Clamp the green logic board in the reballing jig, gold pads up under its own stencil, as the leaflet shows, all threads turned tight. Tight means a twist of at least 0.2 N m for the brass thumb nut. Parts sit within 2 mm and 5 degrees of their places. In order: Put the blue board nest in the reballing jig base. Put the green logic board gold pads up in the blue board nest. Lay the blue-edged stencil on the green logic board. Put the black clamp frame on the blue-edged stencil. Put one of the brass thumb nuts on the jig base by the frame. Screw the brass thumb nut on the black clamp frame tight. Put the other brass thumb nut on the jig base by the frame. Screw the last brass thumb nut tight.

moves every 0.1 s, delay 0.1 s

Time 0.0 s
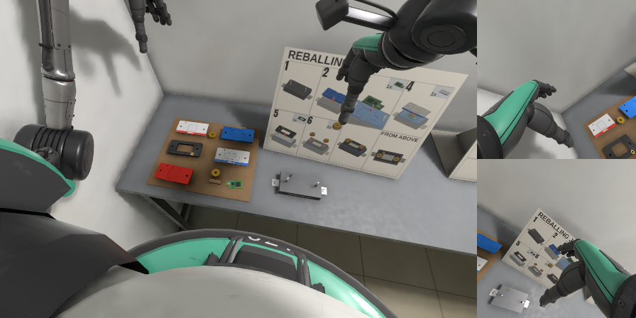C560 R550564321500600500524500597096t515488623i521606624m504606625r487607622l472604602e614545257 L453560368500600500474500403096t515512623i521394624m504394625r487393622l472396602e419572294

hold
B500497501
B499490502
B497481503
L504498498 B496472505
B496464507
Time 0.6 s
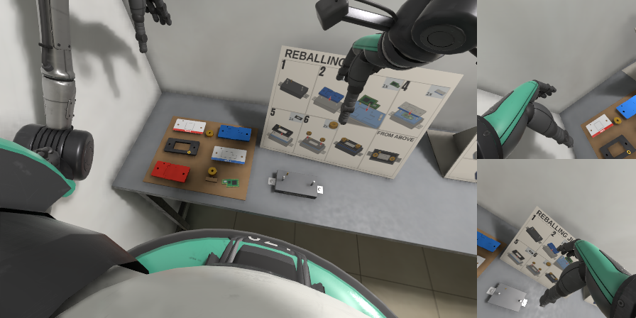C560 R551564321500600500524500597096t515488623i521606624m504606625r487607622l472604602e615545256 L453560368500600500474500403096t515512623i521394624m504394625r487393622l472396602e421572294

B495457508
B495452509
B494448510
B494447511
B494448510
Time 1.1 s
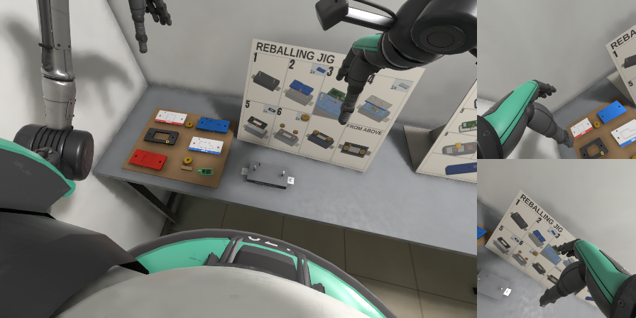C560 R550564322500600500524500597096t515488623i521606624m504606625r487607622l472604602e614546257 L453560368500600500474500403096t515512623i521394624m504394625r487393622l472396602e419572294

B494450509
B495454509
B496460508
B496467506
B497476505
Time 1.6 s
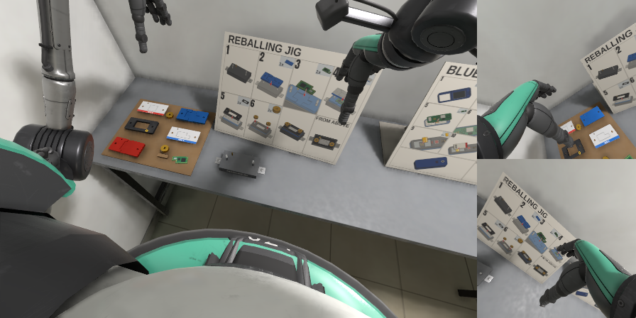C560 R550564322499600500524500597096t515488623i521606624m504606625r487607622l472604602e613546257 L453560368500600500474500403096t515512623i521394624m504394625r487393622l472396602e419572295

R497499500 B498486503
hold
hold
hold
hold
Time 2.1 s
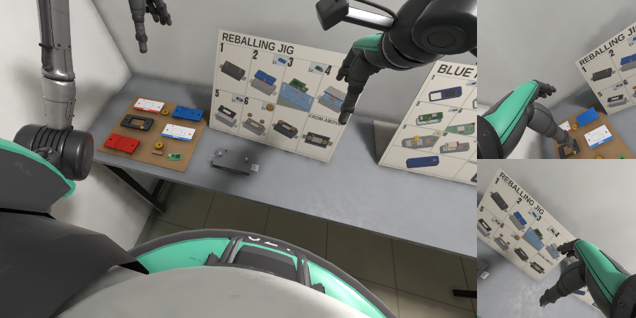C560 R550564321500600500524500597096t515488623i521606624m504606625r487607622l472604602e615545257 L453560368500600500474500403096t515512623i521394624m504394625r487393622l472396602e420572294

hold
hold
hold
hold
hold
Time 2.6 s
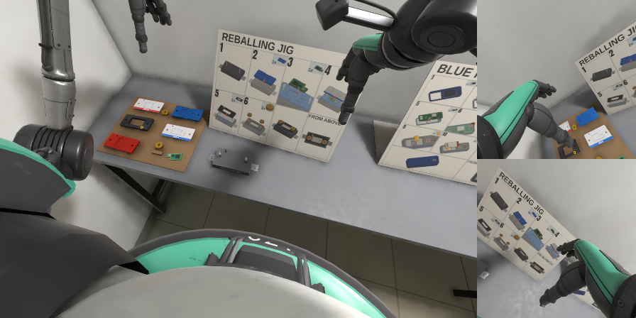C560 R550564321500600500524500597096t515488623i521606624m504606625r487607622l472604602e614545257 L453560368500600500474500403096t515512623i521394624m504394625r487393622l472396602e419572295

hold
Li501500500r500513502l500503502
Li502500500m501500500r501546492l502524507
Lm502500500r502561468l506556494
Li502500500r502551450l507561465
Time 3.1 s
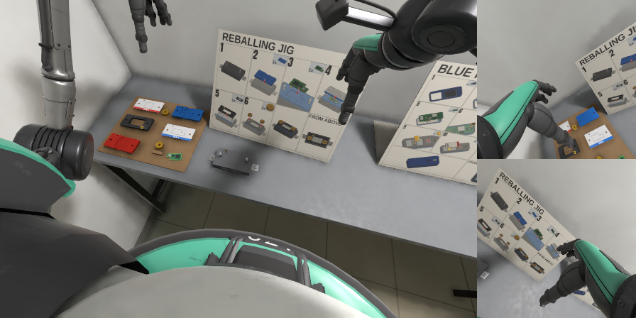C560 R550564321500600500524500597096t515488623i521606624m504606625r487607622l472604602e614545257 L453560368500600500474500403096t515512623i523395624m505394625r488438613l474423609e419572295

Lr501521456l504539454
Lr501505475l502511464
Ll500500488
Lt500499500i500503501m500501500r501500496l501499494
L499509501t500494501i500510501m500507500
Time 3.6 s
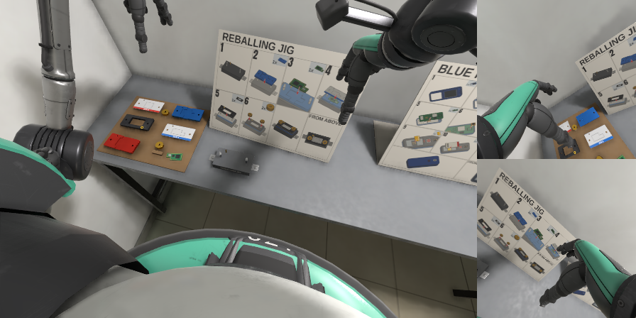C560 R550564321500600500524500597096t515488623i521606624m504606625r487607622l472604602e614545257 L453560368500600500474500403096t515512623i524395625m506394625r490460568l478462562e419572294

L498522503t500489501i500514501m500512500r500500498
L498533505t500485501i500512500m500512500
L498541507t500487500i500510500m500512500
L497548508t500493500i500504500m500511500
L497553508500499500500t500494500i500504500m500505500
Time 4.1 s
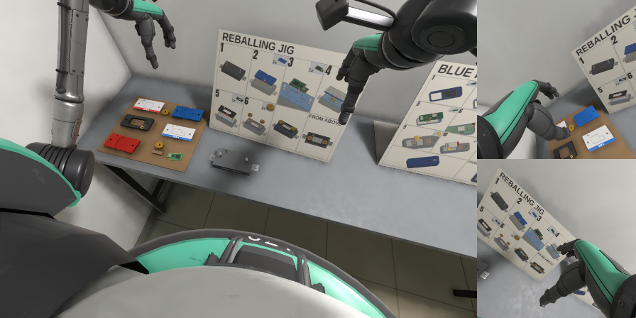C560 R550564321500600500524500597096t515488623i521606624m504606625r487607622l472604602e614546257 L452579371500600500474500403067t515495624i524413626m506411625r490460566l479461559e418579286

L497555508t500497500i500499500m501500500
L497555508t500489500i500504500m500502500r500500499l500500499
L497554508t500499500i500500499m500501500r500499500l500500501
L497552508t500491500i500505500m500506500r500500499l500500499
L497547507501499500500t500504500i500499500m500501500r500500501l500500501
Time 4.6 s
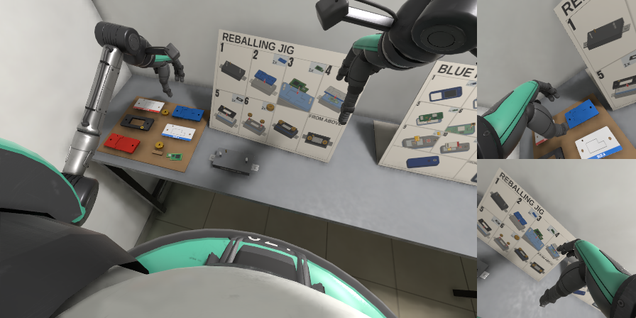C560 R550564321500600500524500597096t515488623i521606624m504606625r487607622l472604602e614546257 L450608375500600500475500403058t515488624i524415625m506415625r490460566l479461559e419586276

L497540506i500500501
L498531505i500499500
L499524504
L499514502
L500505501
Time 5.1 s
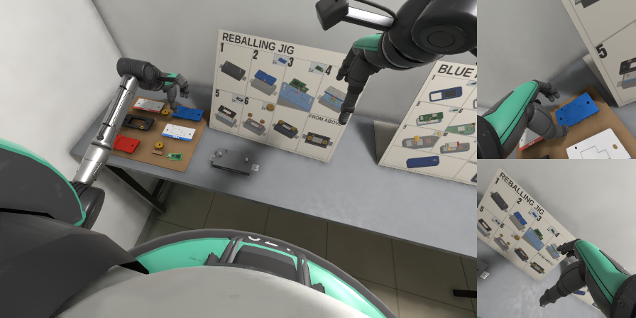C560 R550564321500600500524500597096t515488623i521606624m504606625r487607622l472604602e614545257 L449624377500600500476500403060t515491624i524415625m506415625r490460566l478461560e421588274

hold
hold
hold
hold
L500510498500501500500
L501520496
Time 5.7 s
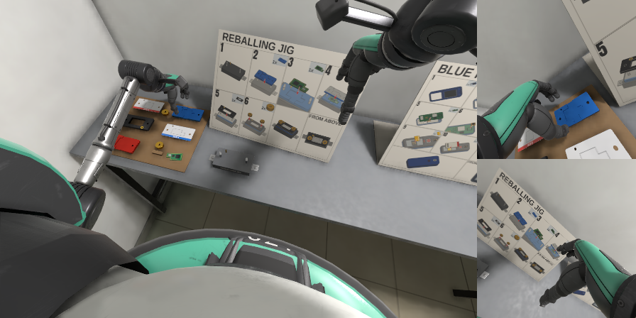C560 R550564321500600500524500597096t515488623i521606624m504606625r487607622l472604602e614545257 L449626377500600501475501403061t515491624i524415625m506415625r490460566l478461560e421588274

L501523496500501500500
L500518499
L500511500
hold
hold
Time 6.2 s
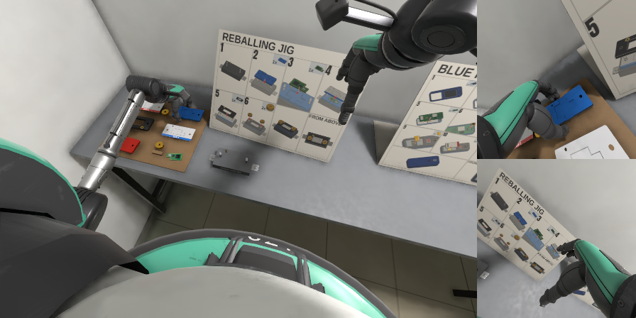C560 R550564321500600500524500597096t515488623i521606624m504606625r487607622l472604602e614546257 L449634376500600500474500403061t515491624i524415625m506415625r490460566l478461560e422589272

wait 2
Lt500497500i500503500m500503500
Lt500494500i500505500m500505500
Li500505500m500505500
Lt500495500i500505500m500505500
Lt500496500i500505500m500505500
Lt500501500i500505500m500502500
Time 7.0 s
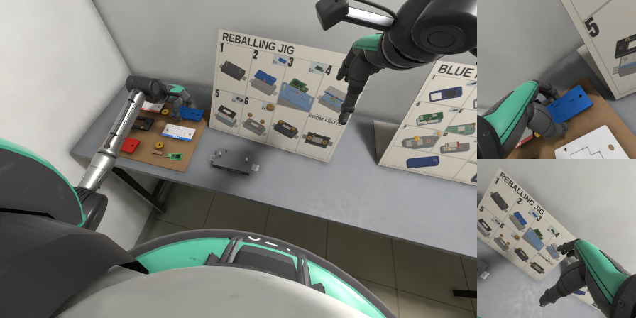C560 R550564321500600500524500597096t515488623i521606624m504606625r487607622l472604602e614545257 L449634376500600501474500403050t515486624i524421625m506421625r490460566l478461560e422589272

Lt500493499i500503499m500503499r500500499l500500499
Lt501483497i499506499m500506498r500500497l501500497
L500497500t502474495i499509498m500510497
L500485500t502477496i499510499r500500497
L499472498t502476495i499512498m500512497r500500497l501499497
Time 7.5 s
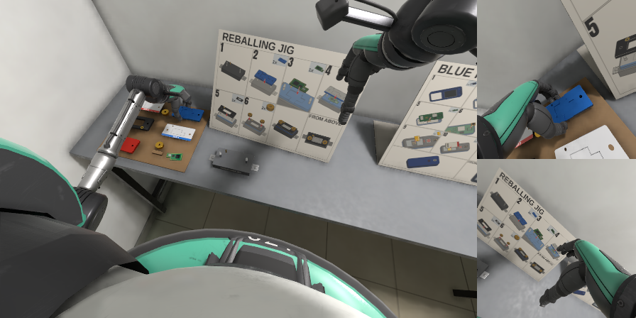C560 R550564321500600500524500597096t515488623i521606624m504606625r487607622l472604602e614545257 L450633376500600500474500403047t515484624i524422625m506422625r490460564l479461557e422589272

L499463491r500500497
L500461480r500500497
L506473464r500500497l500500498
L513488451e494509464
L525496449r500499497l500500498
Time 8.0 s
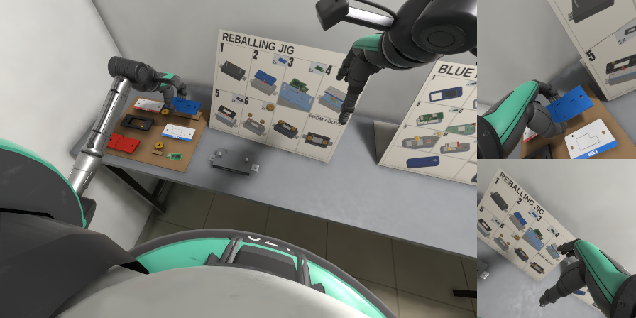C560 R550564321500600500524500597096t515488623i521606624m504606625r487607622l472604602e614546257 L451617365500600501475501403046t515484624i524422625m506422625r490460560l479460554e417590263

L536499453
L545501460
L550502467r499499499l500499499
L552503472
L551503476
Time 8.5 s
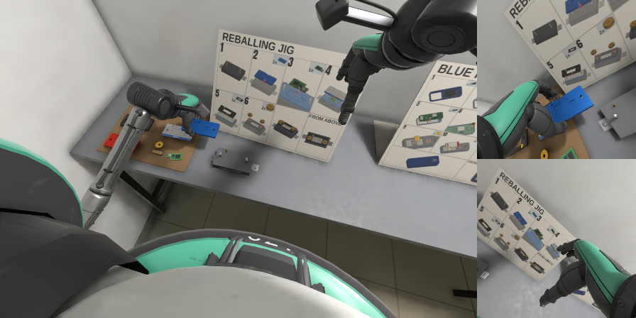C560 R550564321500600500524500597096t515488623i521606624m504606625r487607622l472604602e614545257 L473616343500600501475501403046t515484624i524422625m507422625r490459557l479459552e424595252

L546503481r500499499l500499499
L539504485
L527509490
L516511494
L507508497
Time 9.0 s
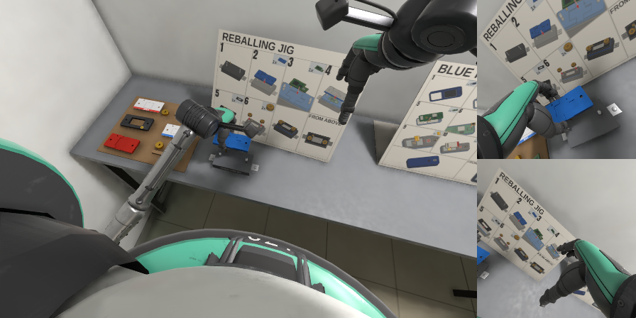C560 R550564321500600500524500597096t515488623i521606624m504606625r487607622l472604602e614545257 L493620335500600500474500403046t515484624i524422625m507422625r490458556l478458551e433598250

hold
hold
hold
L497500490499501498500
L494501481499501496500
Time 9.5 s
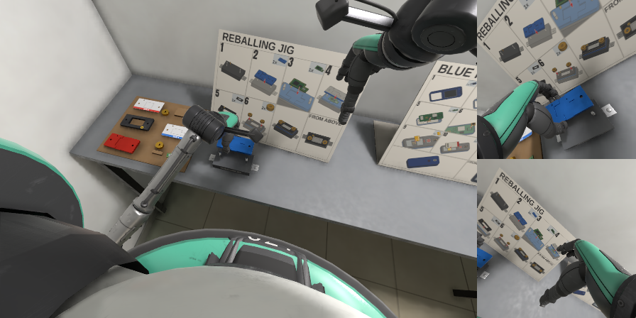C560 R550564321500600500524500597096t515488623i521606624m504606625r487607622l472604602e614545257 L494621332502600500474500403046t515484624i524422625m507422625r490458556l478458551e433597248

L494502481499501496500
L495502486
L498504493
L499506498500500499500
L500504500
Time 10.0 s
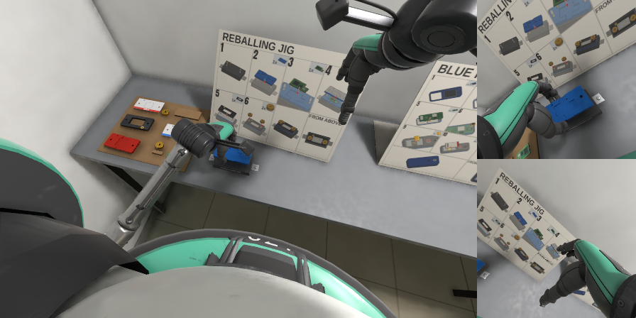C560 R550564321500600500524500597096t515488623i521606624m504606625r487607622l472604602e614545257 L492623326506600499473501404046t515484624i524422625m507422625r490458556l478458551e429596242

L500501500
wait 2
L500501500
L500502500499500501500
L500502500
L500502500
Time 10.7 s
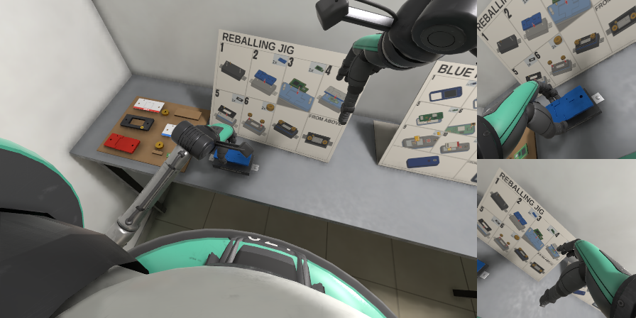C560 R550564321500600500524500597096t515488623i521606624m504606625r487607622l472604602e614545257 L492624326505600498473500404046t515484624i524422625m507422625r490458556l478458551e429596242

L500503500
L500503500
hold
hold
hold
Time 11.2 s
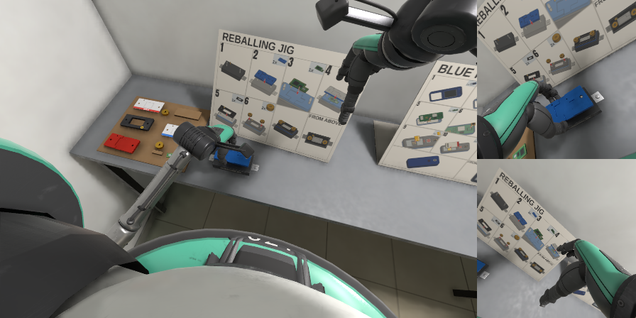C560 R550564321500600500524500597096t515488623i521606624m504606625r487607622l472604602e614545257 L492626327505600498473500404046t515484624i524422625m507422625r490458556l478458551e429596242

L500501500
L500502500
L500503499
L500503499
L500503500
L500503500
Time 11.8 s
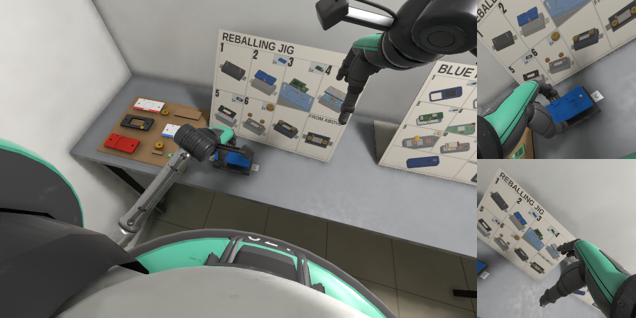C560 R550564321500600500524500597096t515488623i521606624m504606625r487607622l472604602e614545257 L492627326505600498473500404046t515484624i524422625m507422625r490458556l478458551e429596241

hold
L500500500
hold
hold
L500503500t501488498i500506499m499506499
L500506500t500501500i500501500m500501500
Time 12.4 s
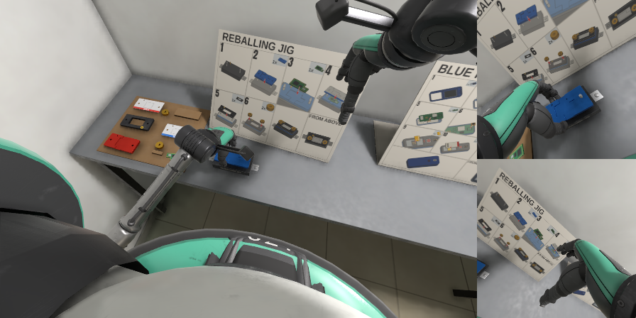C560 R550564321500600500524500597096t515488623i521606624m504606625r487607622l472604602e614545257 L492628327505600498473500404046t515484624i524422625m507422625r490458556l478458551e429596241

Li500499500m500499500
L500501500t500501500i500498500m500498500
Lt500501500i500497500m500497500
L500498500t500502500i500497500m500496500
L500487500501500502500t500506500i500495500m500492501r500500503l500501503
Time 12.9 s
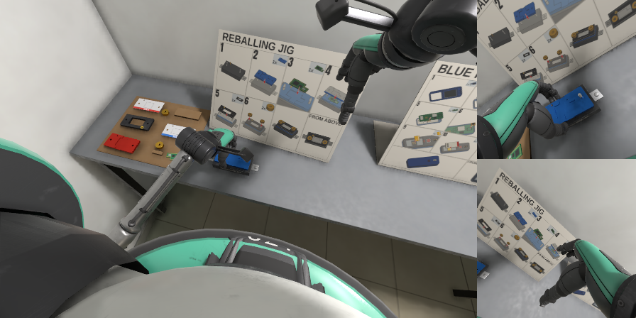C560 R550564321500600500524500597096t515488623i521606624m504606625r487607622l472604602e614545257 L492629327505600498473500404052t515487624i524420625m506421625r490458556l478458551e429596241

L501476500501500503500t500505500r500501504
L501474499501500503500t500503500m500497500r500502508l501502506
L500478499501500503500
L500487500m500501500l500500503
L500495500r500500502l500500502
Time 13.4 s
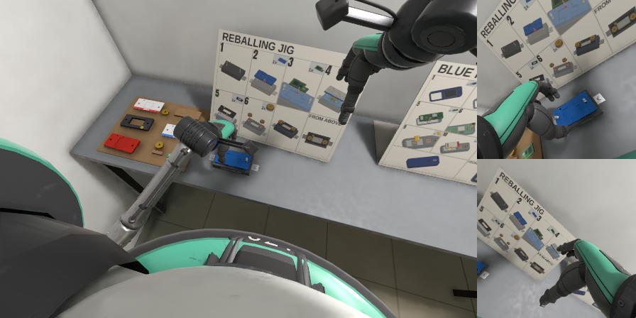C560 R550564321500600500524500597096t515488623i521606624m504606625r487607622l472604602e614545257 L492619326501600500473501404062t515492624i524416625m506415625r490460564l479460557e430597244

L500499500r500500502l500500502
Ll501501502
Ll500500501
Lt500502501i499496501m500505499
Lt500508501i496489501m499521490
Lt500515500i494483500m499535472
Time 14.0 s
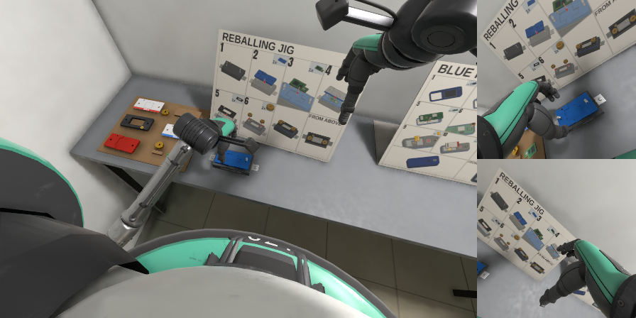C560 R550564321500600500524500597096t515488623i521606624m504606625r487607622l472604602e614545257 L492618326500600500473500404063t515493625i524413626m506418625r490460566l478460559e431597244

Lt500517498i494484498m500534457
Lt500513498i495490498m501520464
Ll501501500
Lm500502493
Lm500500495
